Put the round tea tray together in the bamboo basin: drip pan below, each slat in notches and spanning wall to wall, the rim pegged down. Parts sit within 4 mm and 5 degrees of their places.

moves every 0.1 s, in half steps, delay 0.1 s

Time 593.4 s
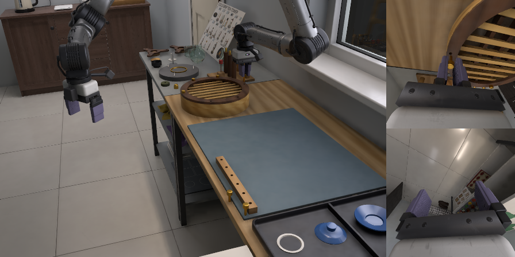C528 R417621503500600500584500446094e405568584 L548642635500600500405500470014e594591568

L499520503
L499520503
L498520501
L500518500
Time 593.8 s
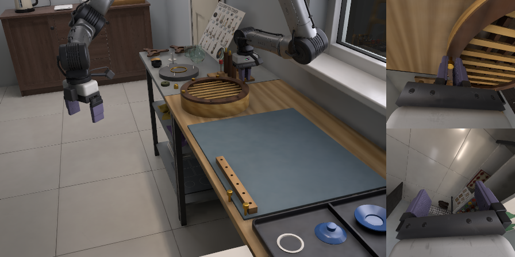C528 R417621503500600500584500446094e405568584 L548646636500600500405500470014e593591568

L500518500
L500514500
L500508500
L500504500
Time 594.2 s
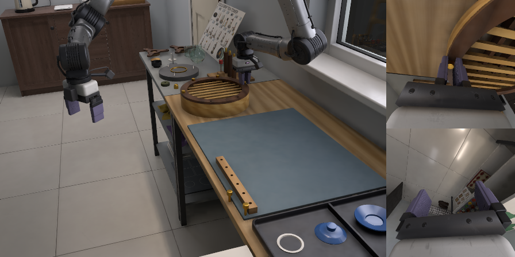C528 R417621503500600500584500446094e405568584 L548649636500600500405500470014e593592568

hold
hold
L500504500499500498514
hold
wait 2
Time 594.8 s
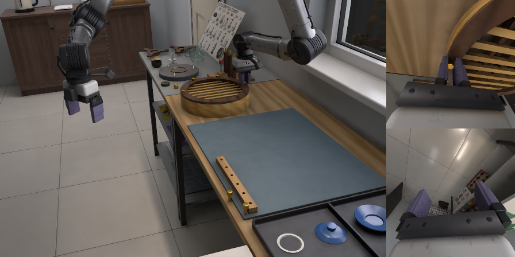C528 R417621503500600500584500446094e405568584 L548649636501600500405501470014e593592568

hold
hold
hold
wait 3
L500480500
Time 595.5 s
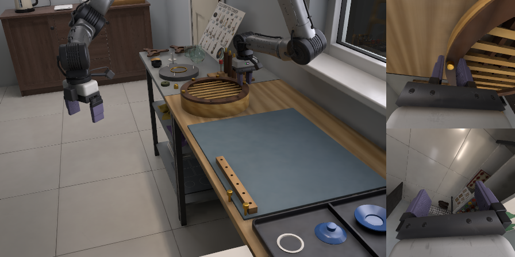C528 R417621503500600500584500446094e405568584 L548650636501600500405501470028e593592568

L500462494
L498464462
L493480423e511490435
L488494395e511486414
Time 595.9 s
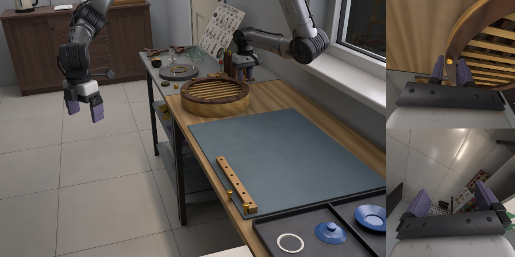C528 R417621504500600500584500446094e405568584 L547644631501600500405501470028e595590562

L488498389e514480410
L490500390e517474413
L491500392e516468416
L489502388e514464417
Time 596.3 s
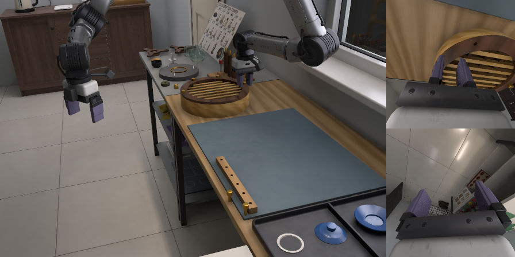C528 R417621503500600500584500446094e405568584 L545643607501600500405501470028e598585544

L489500388e513460419
L489500388
L488500390500500500512
L488502390
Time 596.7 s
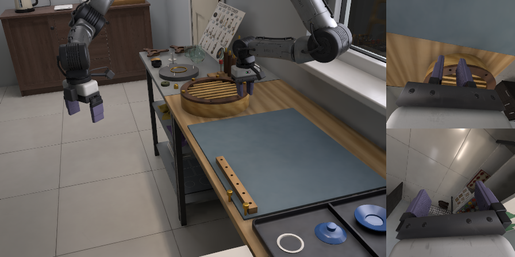C528 R417621503500600500584500446094e405568584 L543643584501600500405501470028e601576527

L490500390
L490500390
L489500388
L489500388
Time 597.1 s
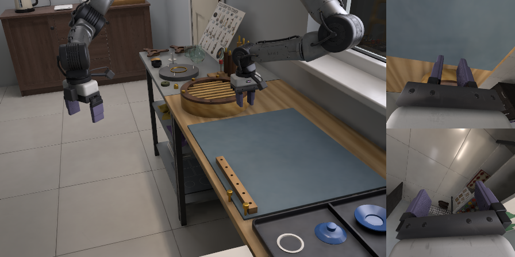C528 R417621503500600500584500446094e405568584 L541643560501600500405501470039e603565515

L490500390
L490500390
L490500390e498458462
L489500388e494460464
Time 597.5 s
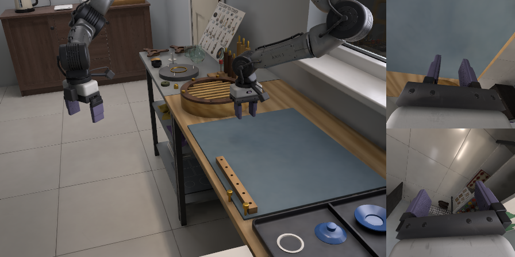C528 R417621503500600500584500446094e405568584 L539643536501600500405501470040e604556507

L488500389e494466470
L490500390e494470474
L491500392e490474476
L490500390e487478477
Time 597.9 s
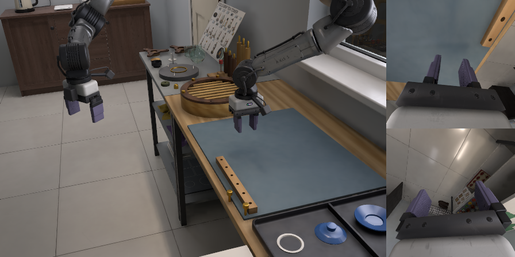C528 R417621503500600500584500446094e405568584 L537643513501600501405501470040e602549501

L488500389e482482477
L488500390
L490498390498500501500
L490498390
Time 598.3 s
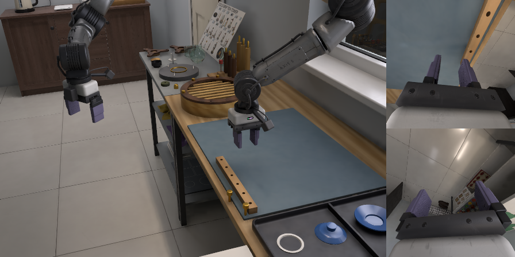C528 R417621503500600500584500446094e405568584 L535643489501600500405501470040e598546496

L490500390
L490500390
L488500389
L489498388
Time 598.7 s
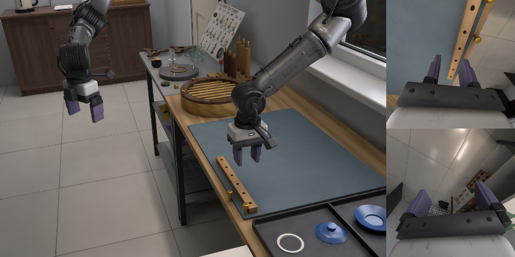C528 R417621503500600500584500446094e405568584 L533643465500600500405500470040e590547492

L490500394
L492504411
L495508433
L498512462
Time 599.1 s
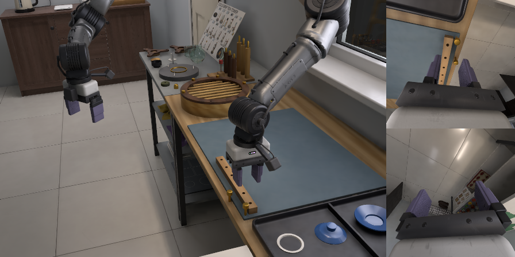C528 R417621503500600500584500446094e405568584 L531644445500600500405500470040e578550489

L499514487
L500512500
L501504502500500500500
hold
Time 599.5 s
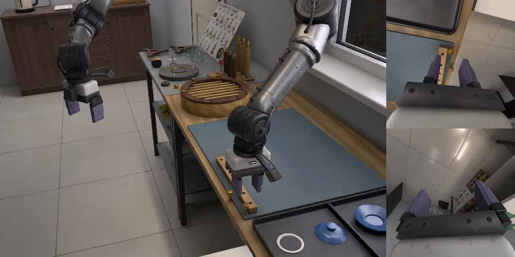C528 R417621503500600500584500446094e405568584 L531646442500600500405500470040e576551490

hold
hold
L500514500
L499530498
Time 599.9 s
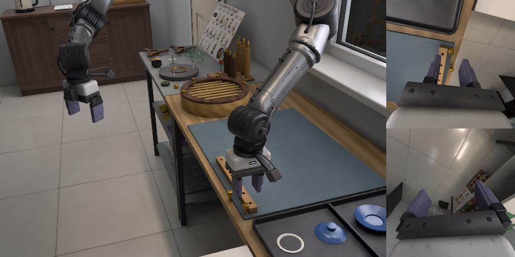C528 R417621503500600500584500446094e405568584 L531647441500600500405500470040e575552490

L498544501
L498548501
L500544500
L500532500
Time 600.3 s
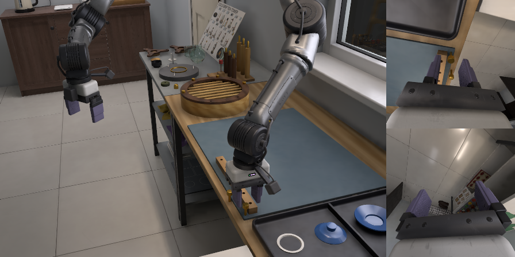C528 R417621503500600500584500446094e405568584 L531656441500600500405500470040e568558492

L500518500
hold
hold
L500500500500500500460
L500500500
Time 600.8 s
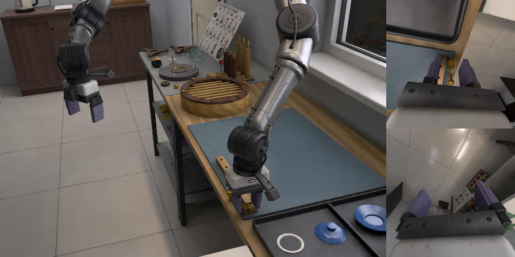C528 R417621503500600500584500446094e405568584 L531659441500600500405500470040e566560493

hold
hold
hold
hold
hold
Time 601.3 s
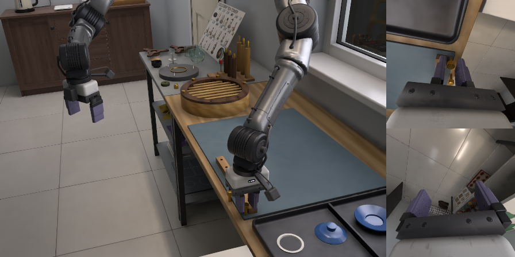C528 R417621503500600500584500446094e405568584 L531659441500600500405500470015e566560493

hold
hold
hold
L500480500e517480489
L501458502
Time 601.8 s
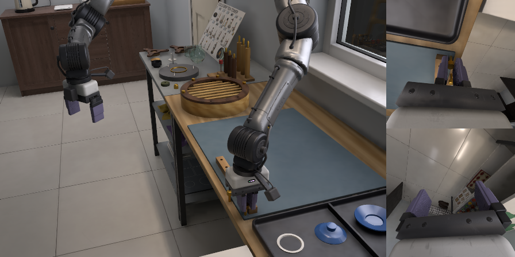C528 R417621504500600500584500446094e405568584 L530657442500600500405500470014e567558492

L513436512
L526430533
L544450560
L554476582
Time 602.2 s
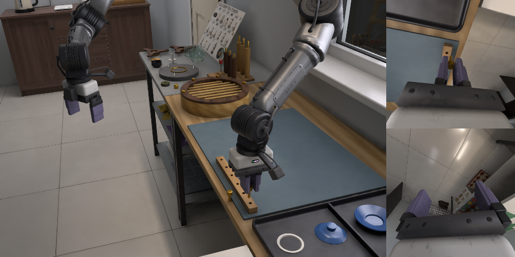C528 R417621503500600500584500446094e405569584 L535645448500600500405500470014e584548490

L558490595
L555492599
L543492601e564472524
L529494605e551474520
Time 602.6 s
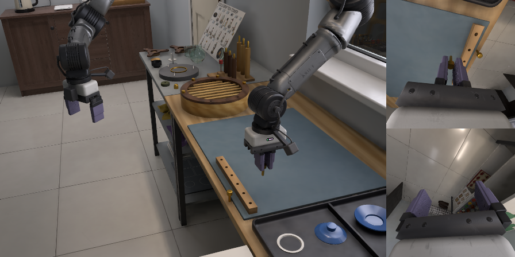C528 R417621503500600500584500446094e405568584 L546642468500600500405500470014e601542496

L511494608
L494494608
L479494608
L470494607
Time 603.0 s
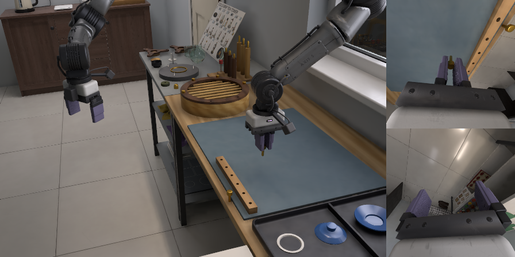C528 R417621503500600500584500446094e405568584 L546641491500600500405500470014e607541499

L466494604
L465496605
L465496605
L464494603
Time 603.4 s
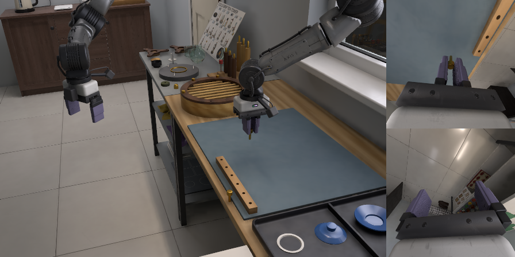C528 R417621503500600500584500446094e405568584 L538640514500600500405500470014e605548502

L464494603
L464494603
L465494605
L465494605
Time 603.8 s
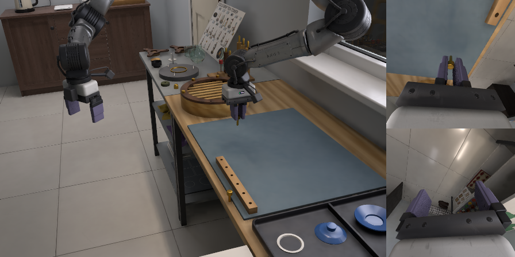C528 R417621503500600500584500446094e405568584 L530638535500600500405500470014e599559505

L465494605
L464494603
L464494603
L464494603e441566545
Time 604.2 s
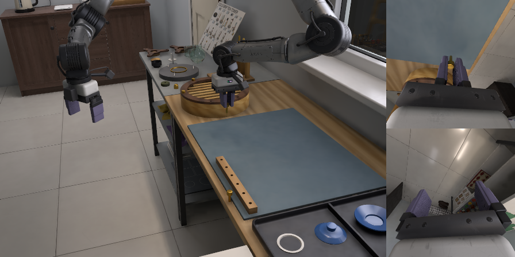C528 R417621503500600500584500446094e405568584 L523637557500600500405500470014e589573513

L465494605e438564551
L465494605
L466496602
L466496598
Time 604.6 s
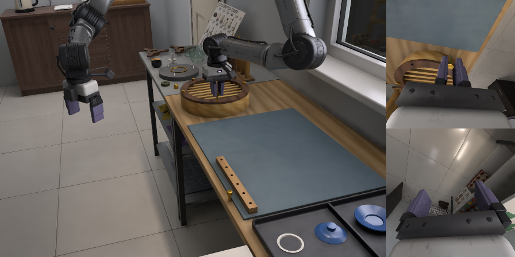C528 R417621503500600500584500446094e405568584 L515636580500600500405500470014e576586525

L474506580
L481516555
L492520527
L499516507
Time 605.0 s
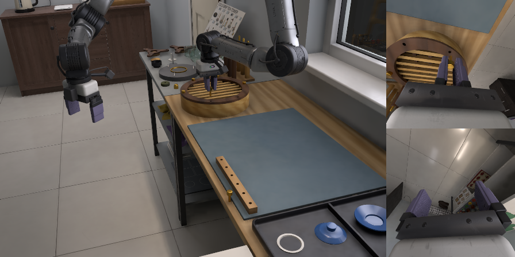C528 R417621503500600500584500446094e405568584 L510638592500600500405500470014e569592535

L502510499
hold
hold
hold
hold
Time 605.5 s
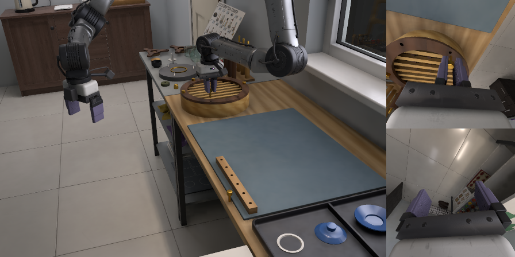C528 R417621503500600500584500446094e405568584 L511640592500600500405500470014e569592535

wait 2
L500502500
L500506500
L500514500
L500520500
L500522500
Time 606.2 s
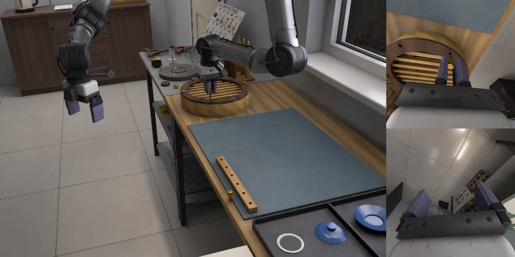C528 R417621503500600500584500446094e405568584 L511642592500600500405500470014e569592535

L500520500
L500520500
L500520500
L500520500
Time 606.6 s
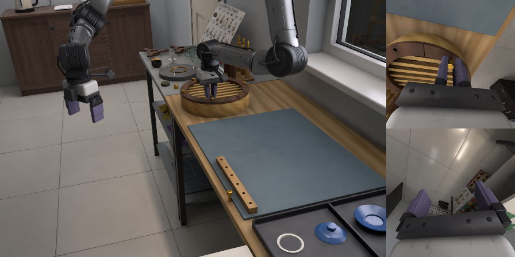C528 R417621503500600500584500446094e405568584 L511647592500600500405500470014e570593536

L500518500
L500512500
L500508500
hold
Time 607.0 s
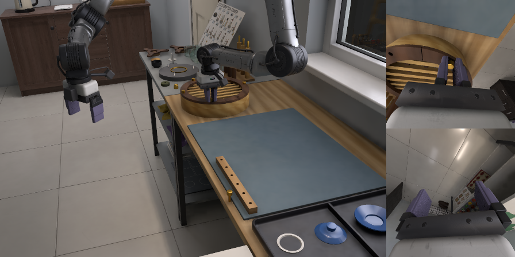C528 R417621503500600500584500446094e405568584 L511650592500600500405500470014e570593536

hold
L500502500500500500514
hold
hold
hold
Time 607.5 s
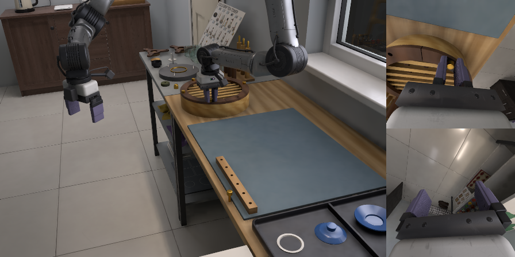C528 R417621503500600500584500446094e405568584 L511650592500600500405500470028e570593536

hold
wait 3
L500480500
L500462494500498500500
L501466461500486500500
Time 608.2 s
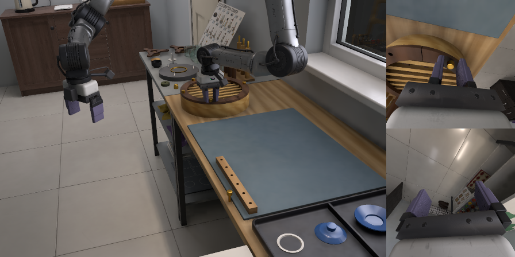C528 R417621503500600500584500446094e405568584 L511647592500600501405500470028e570592535

L505482422500474500500
L508494397499466498500
L508498391500464500500
L508500391500464500500
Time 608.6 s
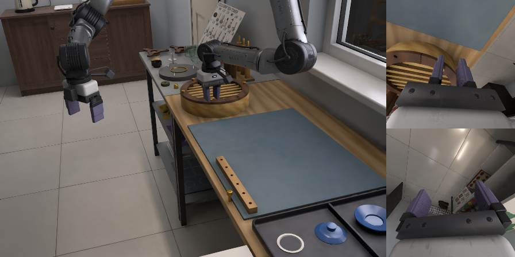C528 R417621503500600500584500446094e405568584 L512643575501600500412501452028e579586526

L509500389498462501512e539458452
L509500389498462501500
L507500389500462500500
L508500391500464500500
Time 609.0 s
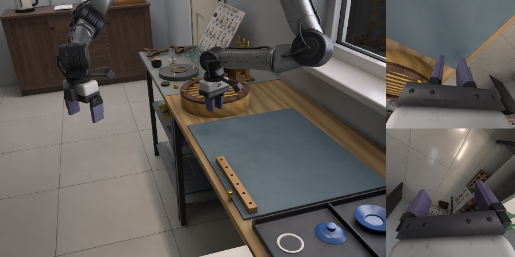C528 R417621503500600500584500446094e405568584 L514643552500600500429500430036e587577517

L507500389500464500500
L509500389500462500500
L509500389500462500500
L508500391498464501500
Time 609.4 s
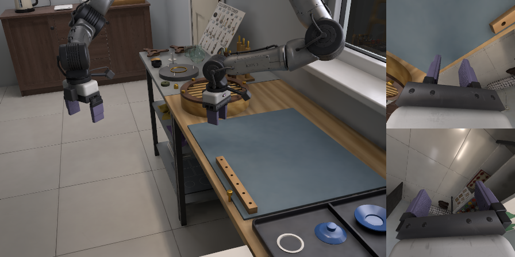C528 R417621503500600500584500446094e405568584 L516643529500600501451501413040e592570512

L507500389498464501500
L508502391500464500500
L507500389500462500500
L507500389500462500500
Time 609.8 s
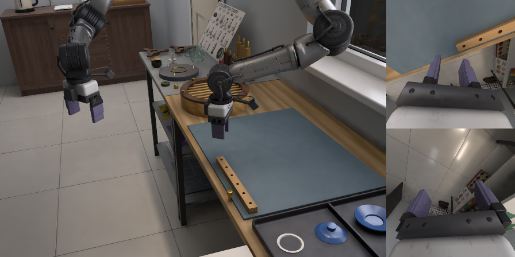C528 R417621503500600500584500446094e405568584 L518644505500600500476500403040e593566508

L508500391500464500500
L508500391500464500500
L507500389498464501500
L507500389497464499500
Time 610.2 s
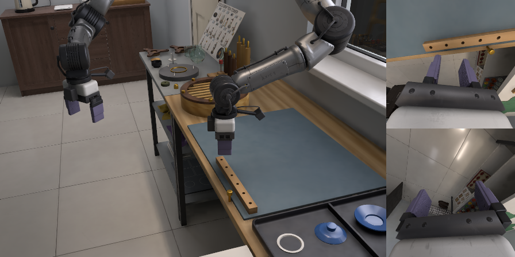C528 R417621503500600500584500446094e405568584 L520644481500600501503501400040e590564504

L508500396499464498500
L506506413500470500500
L505514438498478501500
L504518466
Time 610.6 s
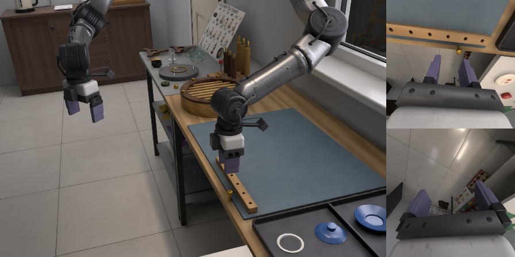C528 R417621503500600500584500446094e405568584 L521645461500600501527501404040e583564501

L500516489500496500500
L501510497
hold
hold
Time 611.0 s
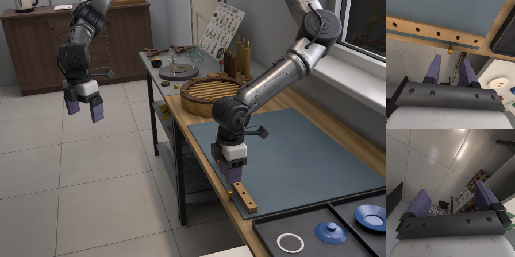C528 R417621503500600500584500446094e405568584 L522647458500600501530501405040e581565501

hold
hold
L499516503
L499532503
L497546503
